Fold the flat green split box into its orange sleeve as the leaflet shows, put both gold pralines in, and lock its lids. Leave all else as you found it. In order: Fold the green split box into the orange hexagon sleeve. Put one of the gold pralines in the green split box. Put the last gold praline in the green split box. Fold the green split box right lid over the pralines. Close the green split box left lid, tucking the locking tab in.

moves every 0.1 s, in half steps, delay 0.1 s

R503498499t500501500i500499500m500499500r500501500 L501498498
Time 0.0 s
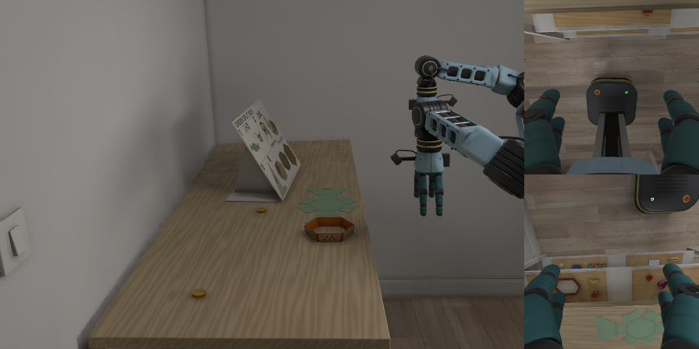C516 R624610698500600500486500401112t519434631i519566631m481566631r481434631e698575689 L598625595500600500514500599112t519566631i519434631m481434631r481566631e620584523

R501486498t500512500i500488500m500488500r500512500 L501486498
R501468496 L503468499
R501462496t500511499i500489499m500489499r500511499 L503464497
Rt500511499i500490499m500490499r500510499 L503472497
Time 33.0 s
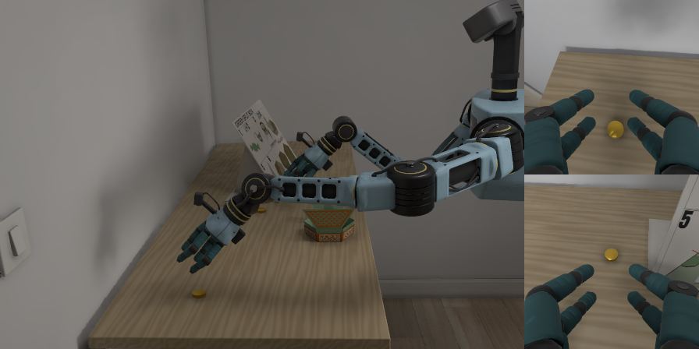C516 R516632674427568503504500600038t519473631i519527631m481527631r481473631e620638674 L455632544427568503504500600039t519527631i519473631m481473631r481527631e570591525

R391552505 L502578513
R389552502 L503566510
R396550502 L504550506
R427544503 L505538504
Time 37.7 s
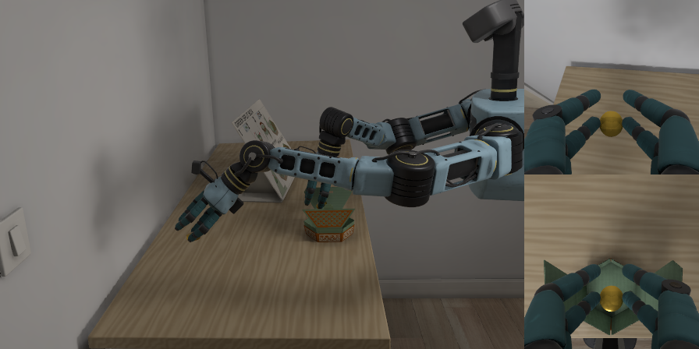C516 R535631625475597503510500600023t519480631i519520631m481521631r481478631e598603677 L455614546427568503504500600024t519520631i519480631m481479631r481521631e569586525

hold
hold
Rm500493498r500508498 Lm500507498
Lr500494498
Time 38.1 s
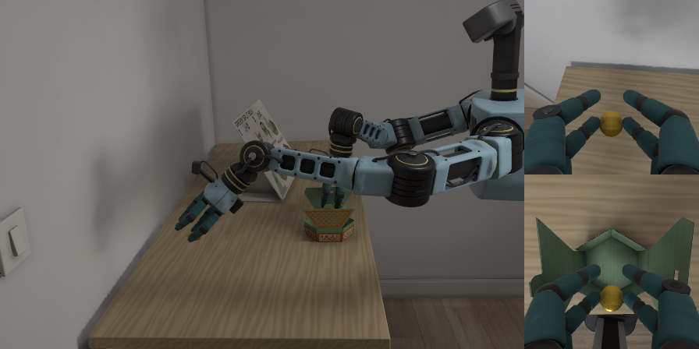C516 R541632624480598502510500599023t519480631i519520631m481521631r481479631e598603678 L455614546427568503504500600024t519520631i519480631m481479631r481521631e569586525

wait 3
L504496501m500508498
hold
Rr500508497 Lr500493498
Rr500509497
Rm500492498
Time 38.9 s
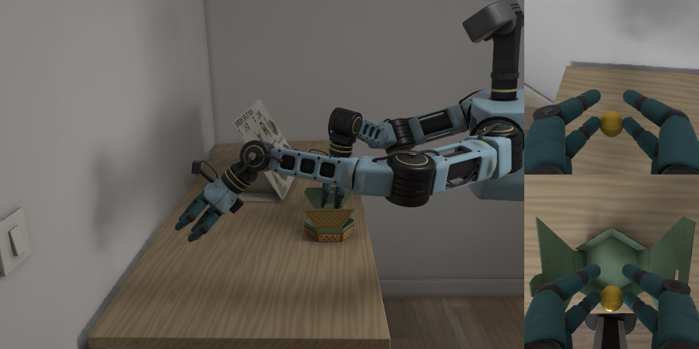C516 R541632624481598502510500599023t519480631i519520631m481521631r481479631e598603678 L455614546427568503504500600024t519520631i519480631m481479631r481521631e569586525

Lm500508497
R504502501
R503528499
R503560499
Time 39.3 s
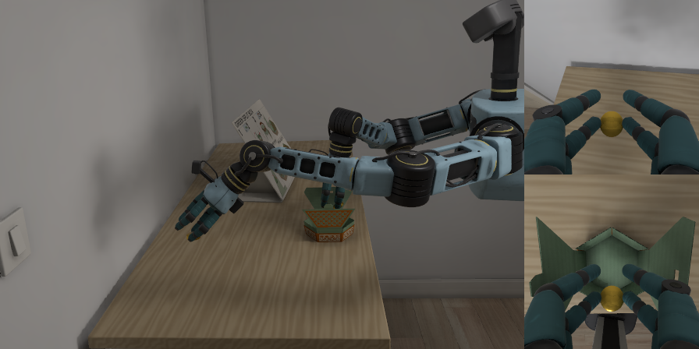C516 R541632624481598502510500599023t519480631i519520631m481521631r481479631e598603678 L455614546427568503504500600024t519520631i519480631m481480631r481521631e569586525

R502586501 Lr500492498
R504594501m500491498 Lm500508498
R504580501
R504560501
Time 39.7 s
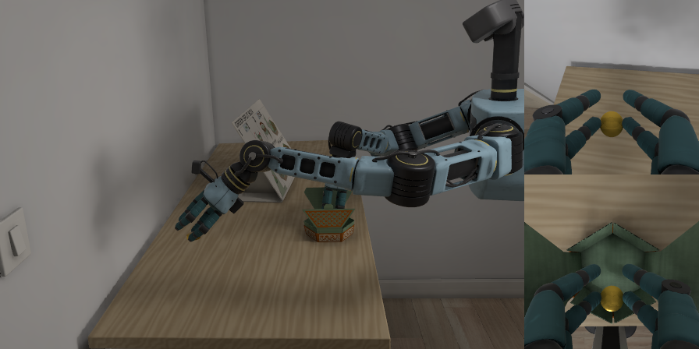C516 R540643623481598502510500599023t519480631i519520631m481521631r481479631e600608678 L455614546427568503504500600024t519520631i519480631m481480631r481521631e569586525

R504534501
Rm500490498
hold
Rr500508498 Lr500491498
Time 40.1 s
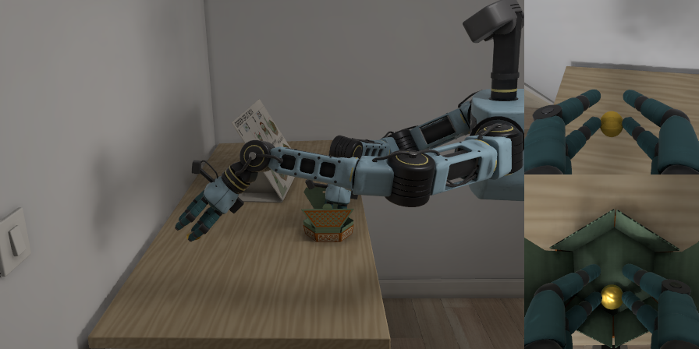C516 R541651623481598502510500599023t519480631i519520631m481520631r481480631e601612678 L455614546427568503504500600024t519520631i519480631m481479631r481521631e569586525

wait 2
Rt500494500i500506500m500498498r500501499 Lm500509498
Rm500499498r500500499
Rm500500498r500499499
Rm500501499r500499499
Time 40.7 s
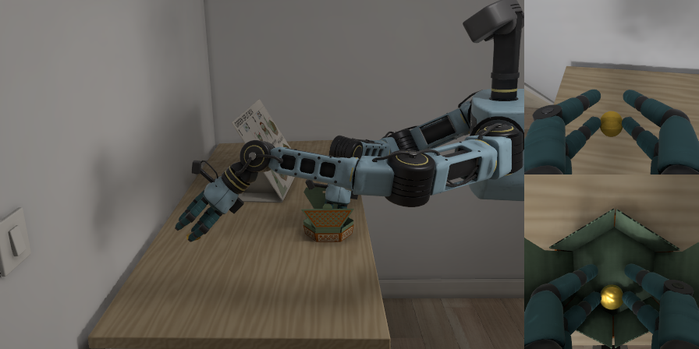C516 R541651623481598502510500599031t519476631i519523631m481521631r481479630e601612678 L455614546427568503504500600024t519520631i519480631m481479631r481521631e569586525

Rm500501500r500498500
Rm500502500r500498500
Rm500502501r500497501 Lr500491497
Rm500503501r500497501
R502474501m500503501
R501430503e486466497
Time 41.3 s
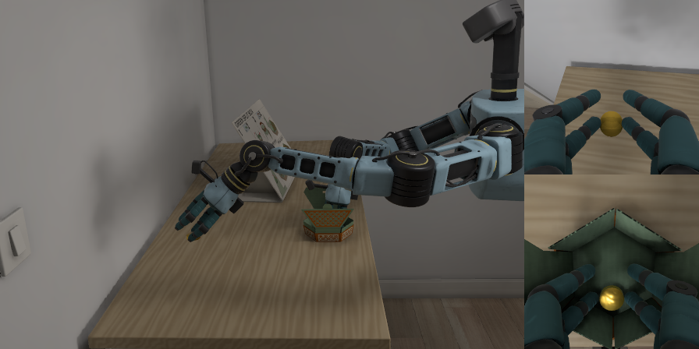C516 R541651623481598502510500599035t519474631i519526631m481524631r481475631e601612678 L455614546427568503504500600024t519520631i519480631m481479631r481520631e569586525

R502388501e479444495 Lm500510497
R504362501e475428492
R504354501e475408493
R504352501e477388499
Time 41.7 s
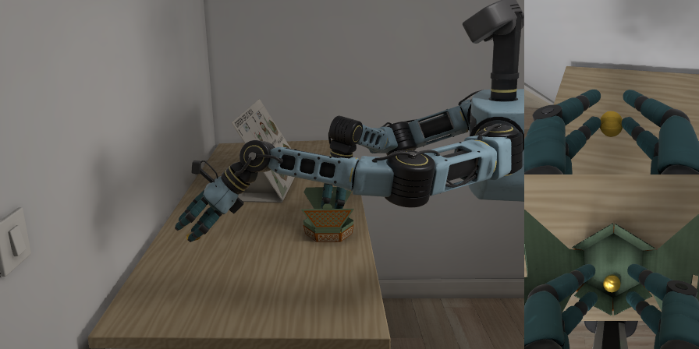C516 R541634623481598502510500599035t519474631i519526631m481526631r481475631e599606678 L455614546427568503504500600024t519520631i519480631m481479631r481520631e569586525

R504376501e483392501
R504418501
hold
Lm500510496
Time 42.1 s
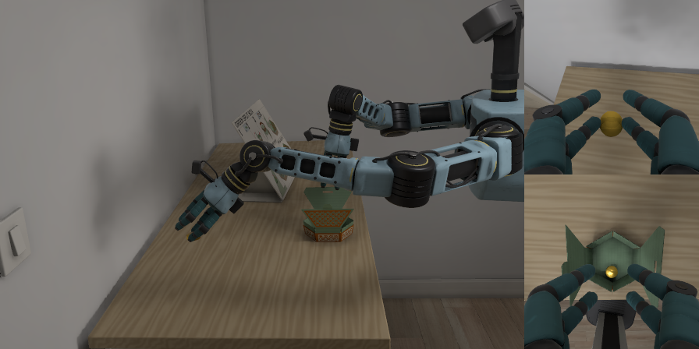C516 R541616623481598502510500599035t519474631i519526631m481526631r481475631e596590678 L455614546427568503504500600024t519520631i519480631m481479631r481520631e569586525

hold
hold
Lm500510497
hold
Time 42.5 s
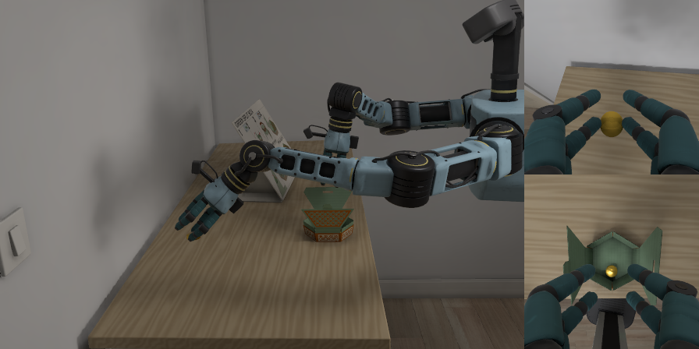C516 R541616623481598502510500599035t519474631i519526631m481526631r481475631e596589678 L455614546427568503504500600024t519520631i519480631m481480631r481521631e569587525

B500494503
Lr500490497 B500484508
B500472515
B500461521
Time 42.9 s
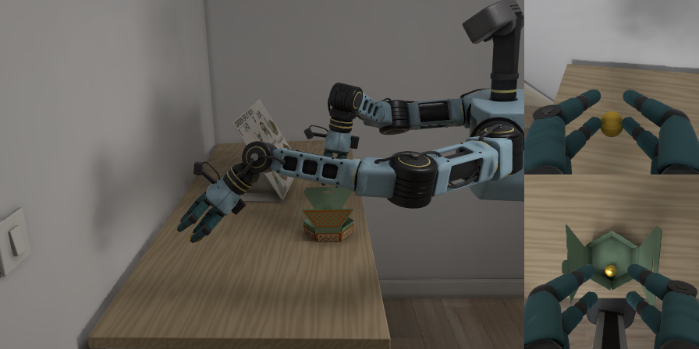C516 R542616625481598502508499600035t519474631i519526631m481526631r481475631e596589683 L457615547427568501502500600024t519520631i519480631m481480631r481521631e572586529

B501451526
B501443530
B502437534
B502432537
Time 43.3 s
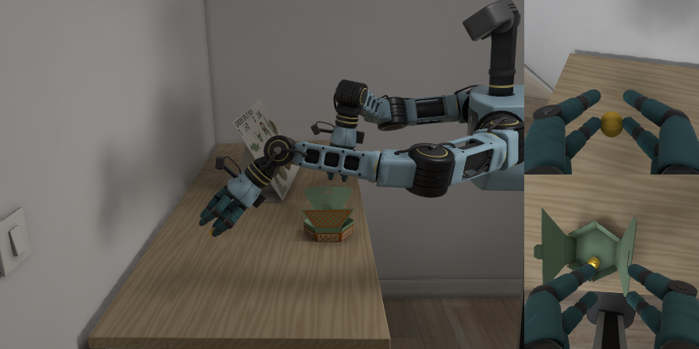C516 R547616636481598500501500600035t519474631i519526631m481526631r481475631e597589694 L468614551427568496495500600024t519520631i519480631m481480631r481521631e582586539

Lm500510498 B502429538
B501429538
B502431537
B502436535
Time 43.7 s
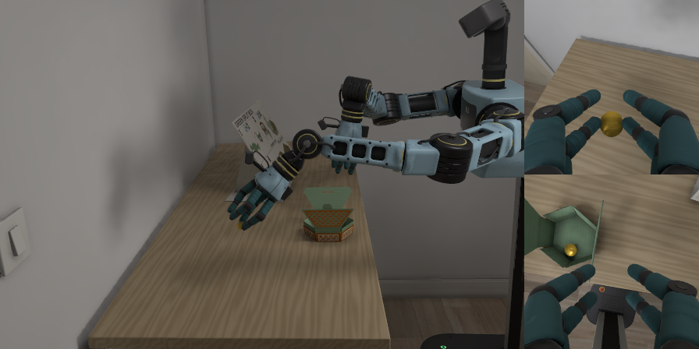C516 R554615653481598498489500599035t519474631i519526631m481526631r481475631e596589718 L486614560428568487483500598024t519520631i519480631m481480631r481521631e602587563

B501441531
Lm500510497r500489496 B501449527
B501458522
L504498501 B500469517
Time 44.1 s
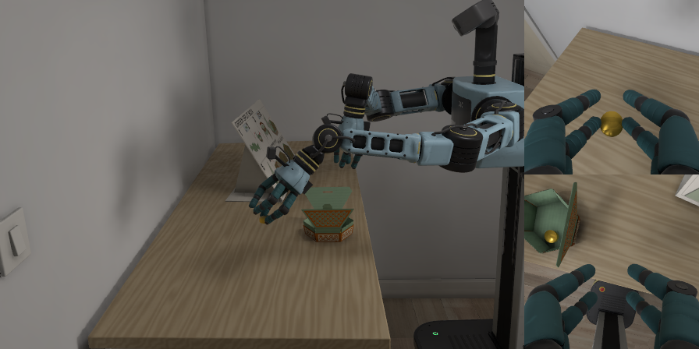C516 R557615665481598496481500598035t519474631i519526631m481526631r481475631e594589733 L497614566429568481475500597024t519520631i519480631m481480631r481520631e612587579

B500481510
hold
Lr500490497
Lm500510496
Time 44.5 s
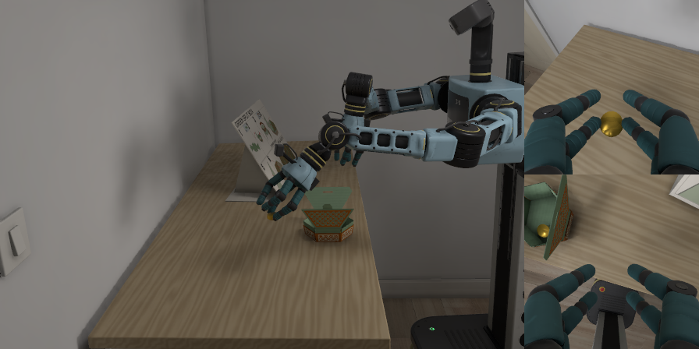C516 R557616667481598496479500598035t519474631i519526631m481526631r481475631e593589736 L499614568430568480473500596024t519520631i519480631m481480631r481520631e614587582

hold
hold
hold
hold
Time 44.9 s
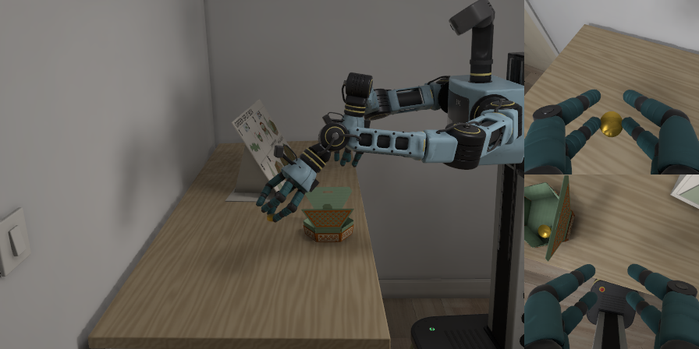C516 R557616667481598496479500598035t519474631i519526631m481526631r481475631e593589736 L499614568430568480473500596024t519520631i519480631m481480631r481520631e614587582

hold
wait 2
Lm500511497
hold
hold
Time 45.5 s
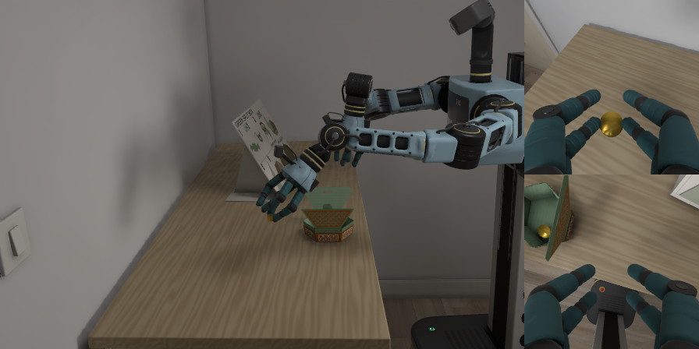C516 R557616667481598496479500598035t519474631i519526631m481526631r481475631e593589736 L499614568430568480473500596024t519520631i519480631m481480631r481520631e614587582

R495508502488482511500 L524500536499506496500r500490498
R490518503475464523500 L546502571501512492500
R484526505464448532500 L563504600500518487500
R483528507461442535500 L570504611503520486500r500489497
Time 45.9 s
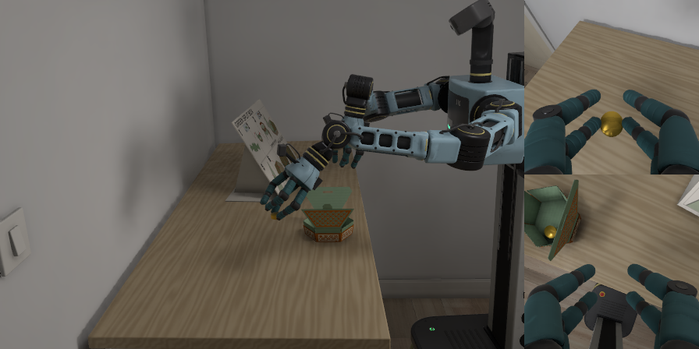C516 R555618667474595484465506593035t519474631i519526631m481526631r481475631e592594744 L504615575431570483478501597024t519520631i519480631m481480631r481521632e618587579

R481530506458440536500 L571506613501522484500
R479530506458440536500 L572508611503522484500
R478532503458440536500 L572508611501522484500
R477532505458440536500 L572506611503522484500e511492491
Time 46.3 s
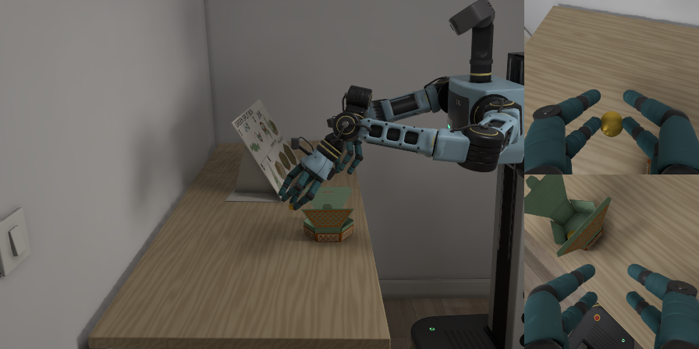C516 R552622666467582453435516574035t519474631i519526631m481526631r481475631e594605759 L515616593435576491489502599024t519520631i519480631m481480631r481521632e623587576

R477532505458440536500 L569508612501522484500
R477532505458440536500 L570512611501522484500r500489496
R475532504458440536500 L567526607501520484500
R475532504456440536500 L561540599503520484500
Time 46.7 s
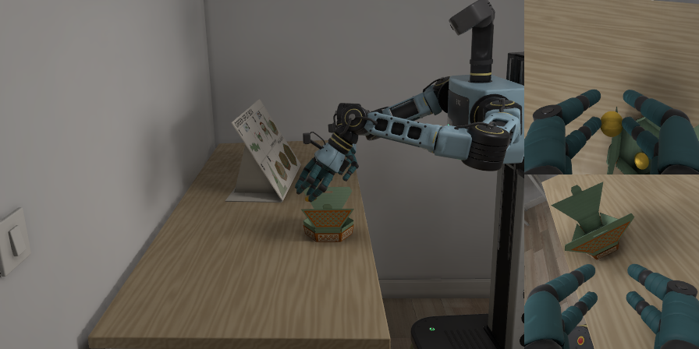C516 R548627666473563427411514544035t519474631i519526631m481526631r481475631e600616769 L526618610441580499500502600024t519520631i519480631m481480631r481520631e625587575

R472532503455442538500 L556560589503518486500r500489496
R472530503458446536500 L549572578502516488500
R480522504468462527500 L536558555
L521534532502506494500
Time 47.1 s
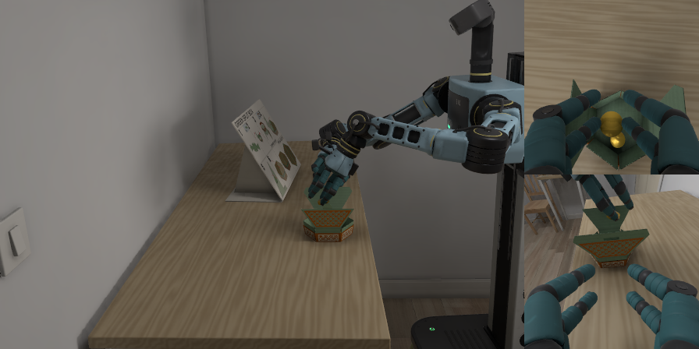C516 R545631666487543411401504516035t519474631i519526631m481526631r481475631e604622769 L533627622446584504508501600024t519520631i519480631m481480631r481520631e624588575

hold
hold
L504500501
Lm500511497
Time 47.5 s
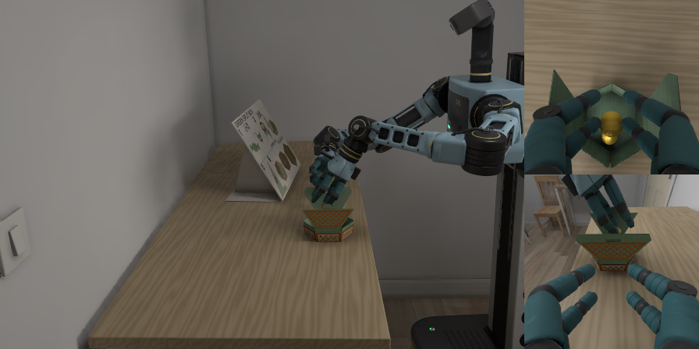C516 R544632666491537408401500510035t519474631i519526631m481526631r481475631e605625767 L534630625447585505510500599024t519520631i519480631m481480631r481520631e624589575

L499514502
L496542505500504500500
L496570507r500489497
L498590506500504500500e499520502
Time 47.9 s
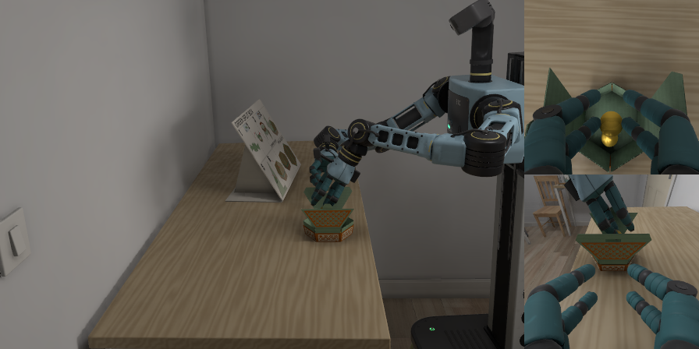C516 R544632666491537408401500510035t519474631i519526631m481526631r481475631e605625767 L534634625448585506511500599024t519520631i519480631m481479631r481520631e624590575

L501586503
L504570501
L504546501
hold
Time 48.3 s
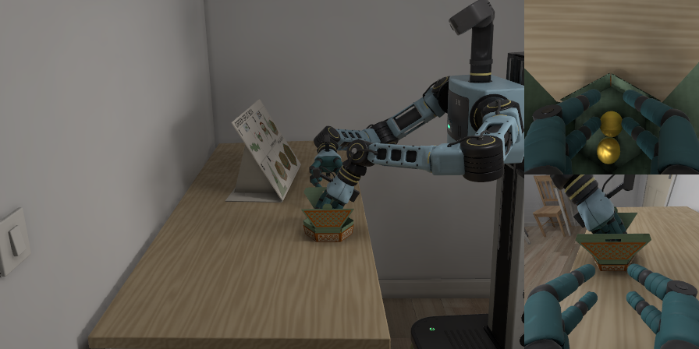C516 R544632666491537408401500510035t519474631i519526631m481526631r481475631e605625767 L534647625448585506512500599024t519520631i519480631m481479631r481520631e624593576

hold
hold
L501500503
hold
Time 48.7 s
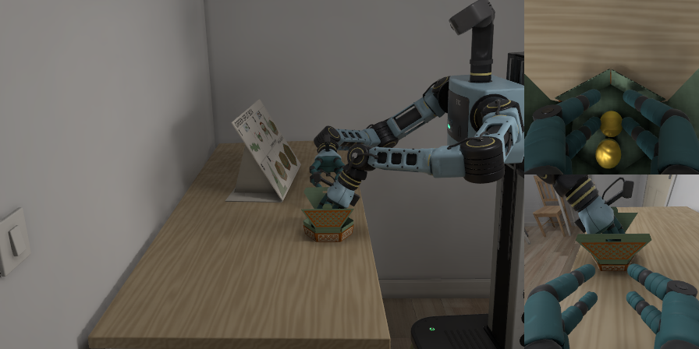C516 R544632666491537408401500510035t519474631i519526631m481526631r481475631e605625767 L534649625448585507512500599024t519520631i519480631m481479631r481520631e624594576

hold
hold
Lt500505500i500494500m500506497r500496497
Lm500505497
Lm500504498r500497498
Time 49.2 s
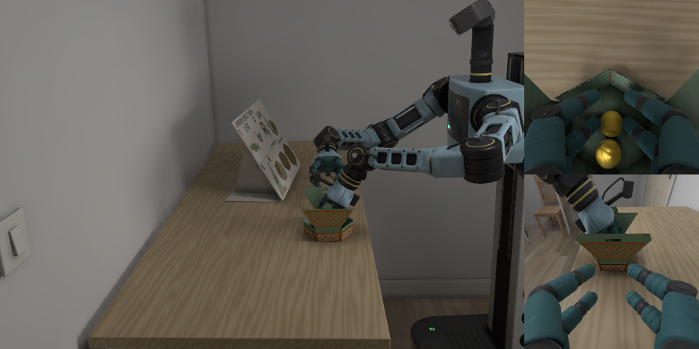C516 R544632666491537408401500510035t519474631i519526631m481526631r481475631e605625767 L534649625448585507512500599029t519523631i519478631m481479631r481521631e624594576

Li500498500m500503498r500498499
Lm500502499r500499499
Lm500501499
L502474501r500499500
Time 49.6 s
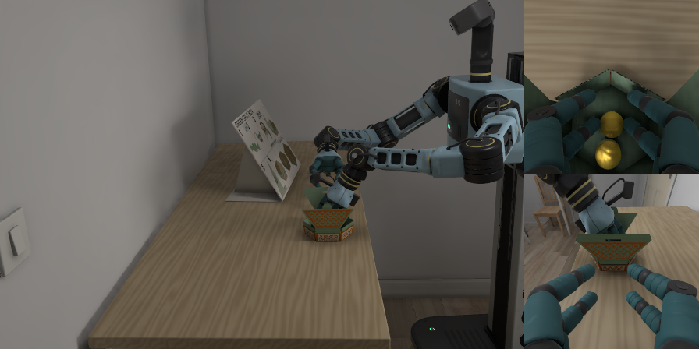C516 R544632666491537408401500510035t519474631i519526631m481526631r481475631e605625767 L534649625448585507512500599035t519525631i519474631m481479630r481522630e624594576

L504432501m500500499r500500501
L506398500499500496500m500499500
L513386500497500484500m500499501r500501501
L522396499495500471500m500498501r500501500
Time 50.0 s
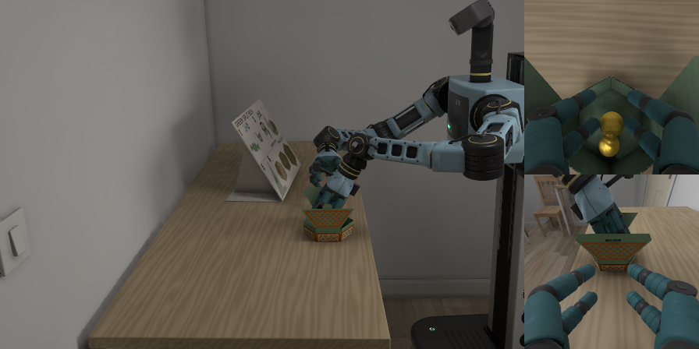C516 R544632666491537408401500510035t519474631i519526631m481526631r481475631e605625767 L534637625449586506512500599035t519525631i519474631m481478630r481523631e624591576

L530408500495500460500m500497501r500502500
L530430500495500460500r500502500e461466522
L521454501
hold
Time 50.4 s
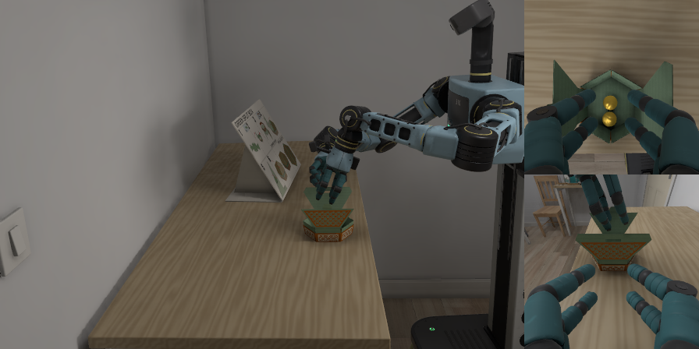C516 R544632666491537408401500510035t519474631i519526631m481526631r481475631e605625767 L538626624465594504512500599035t519525631i519474631m481475631r481524631e620587578

Lr500501500
hold
hold
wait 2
L502500501
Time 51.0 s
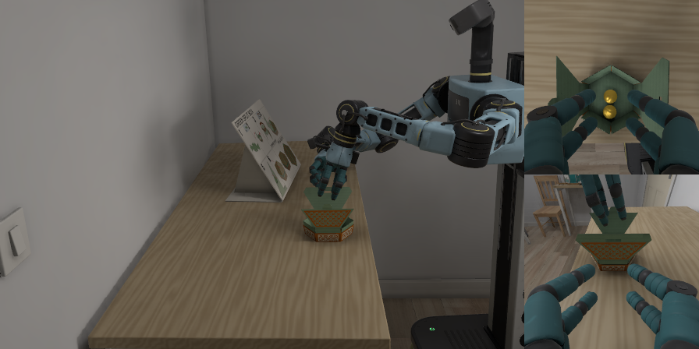C516 R544632666491537408401500510035t519474631i519526631m481526631r481475631e605625767 L539624624469595504512500599035t519525631i519474631m481475631r481525631e618585579

hold
hold
R503498503500502500500 L505490540493500483500t500496500i500506499m500504500r500496500
R503498503500504500500 L510480577484498465500i500506499
L511472611478498452500t500496500i500505500m500504500r500496500
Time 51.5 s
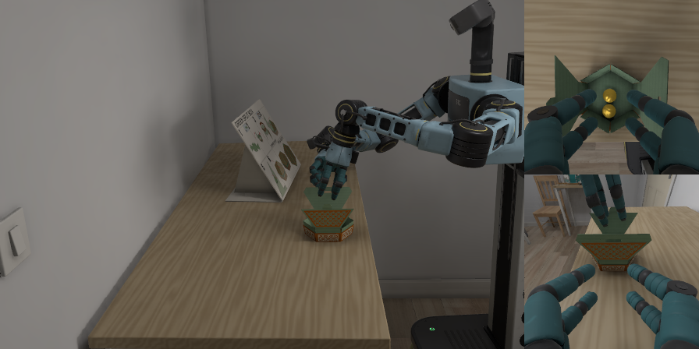C516 R544632666490537408401500511035t519474631i519526631m481526631r481475631e605625767 L539624626472596502512501599031t519523631i519477631m481476631r481524631e617585580

L510470620474498451500t500496500i500504500m500504500r500496500
L509476590481498464500t500496500i500504500m500504500r500496500
R504498501 L510484552t500496500i500504500m500504500r500496500
Lt500496500i500504500m500504500r500496500
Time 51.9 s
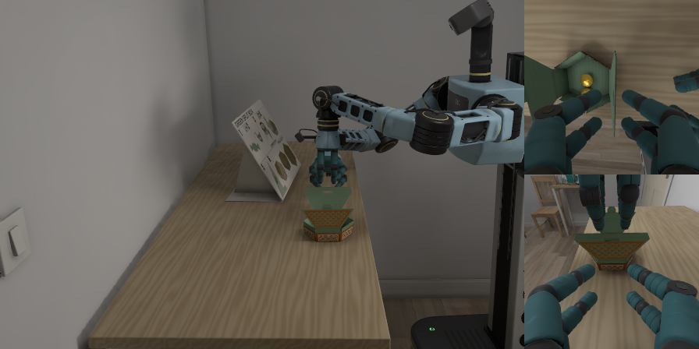C516 R544632666489537408401501512035t519474631i519526631m481526631r481475631e606625768 L541620643498599490512510599019t519518631i519483631m481482631r481519631e599581600

Lt500496500i500504500m500504500r500496500
Lt500496500i500504500m500504500r500496500
Lt500496500i500504500m500504500r500496500
Lt500496500i500504500m500504500r500496500
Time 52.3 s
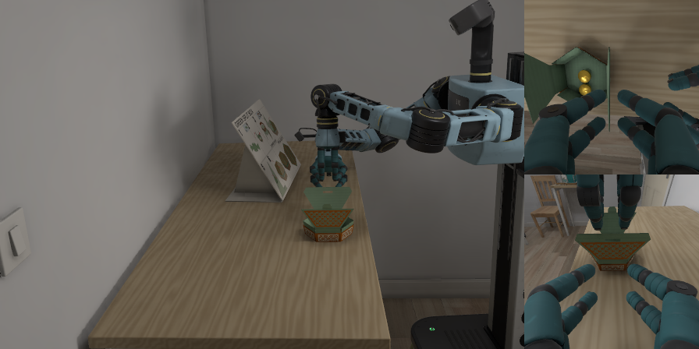C516 R544632666489537408401500512035t519474631i519526631m481526631r481475631e606625768 L541620644498599489512511599011t519514631i519486631m481486631r481515631e599581601

Lt500496500i500504500m500504500r500496500
Lt500496500i500504500m500504500r500501500
Lt500496500i500504500m500504500
Lt500496500i500504500m500504500
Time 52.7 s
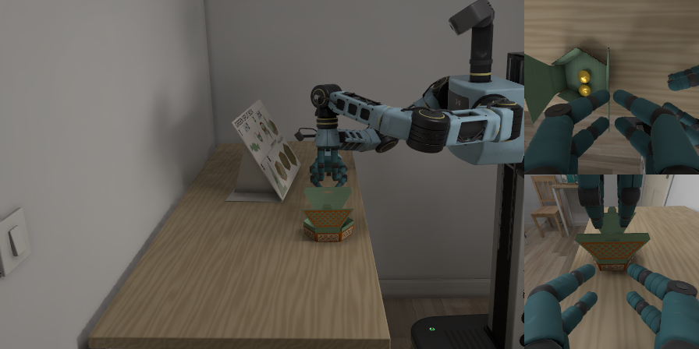C516 R544632666489537408401500512035t519474631i519526631m481526631r481475631e606625768 L541620644498599490512511599000t519508631i519491631m481491631r481513631e599581601

Rt500490500i500510500m500493500r500509500 Lt500496500i500504500m500504500
Rt500473500i500517501m500490500 Lm500504500
Rt500473500i500517501r500509500 Lt500496498i500506497m500505498r500494498
Ri500517499 Lt500496498i500506497
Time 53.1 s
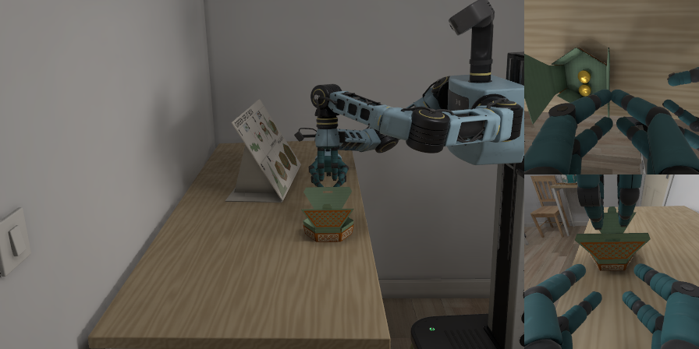C516 R544632666489537408401500512070t519452632i519539632m481518631r481482631e606625768 L541620644498599490512511599000t519506631i519493631m481495630r481513630e599581600

Ri500514499
Ri500511499 Li500506498
Ri500507500
hold
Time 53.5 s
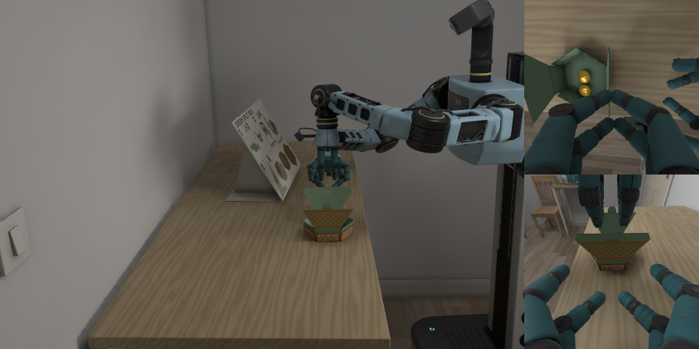C516 R544632666489537408401500512090t519446631i519552631m481516631r481485631e606625768 L541620644498599490512511599000t519506631i519493631m481496629r481510630e599581600

hold
Lt500497499i500505498
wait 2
L501510498
L499520496
L500530494t500497499
L500530494
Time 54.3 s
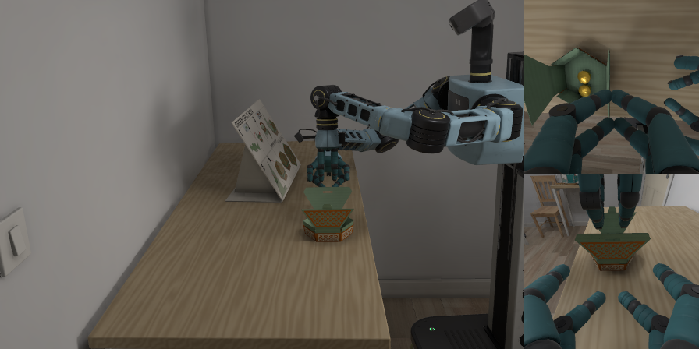C516 R544632666489537408401500512093t519445631i519555631m481516631r481485631e606625768 L541622643498599489512511599000t519506631i519493631m481496629r481510630e599582600

L500522487503500499500i500504498
L500510481504500499500t500498499
L500504470509500499500e513500479
L498502463513500498500
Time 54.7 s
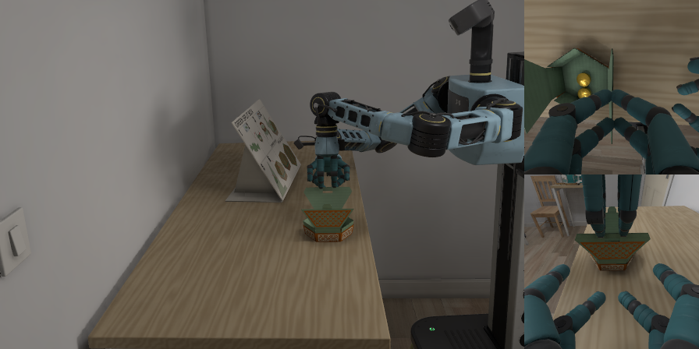C516 R544632666489537408401500512093t519445631i519555631m481516631r481485631e606625768 L541625642499600490512510599000t519506631i519493631m481496629r481510630e600583599

L497506459520500498500i500504498
L496508456522500497500t500495497i500508496m500505498r500494498
L497514454524500498500
L495520452524500498500t500496498i500505498
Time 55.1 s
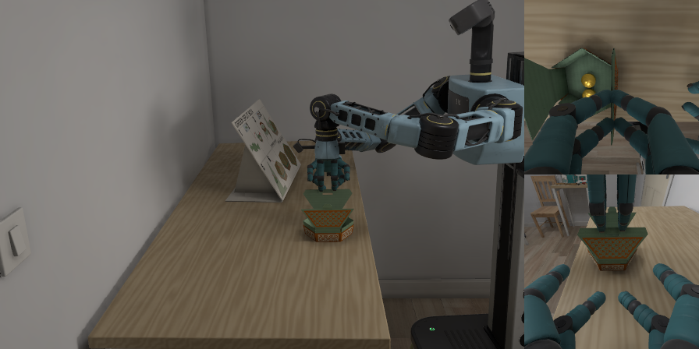C516 R544632666489537408401500512093t519445631i519555631m481516631r481485631e606625768 L540626636500600499512501599000t519505630i519496630m481496629r481510630e603584594

L497526454522500497500i500505498
R501500496 L497530454522500497500i500506498
R499502472 L497534459520500498500
R494504443 L498536463520500498500t500496499
